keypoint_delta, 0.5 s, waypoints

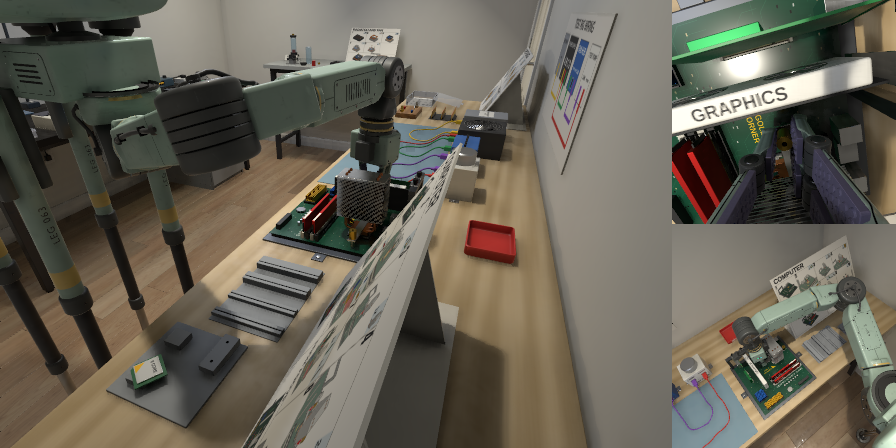R 75 351 689, -2 100 -5, 80 -1 -60, 12. Base. Camera 410, 0 51 86, 100 -1 0

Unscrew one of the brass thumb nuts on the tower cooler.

R500500500501499468499502530 B500500500
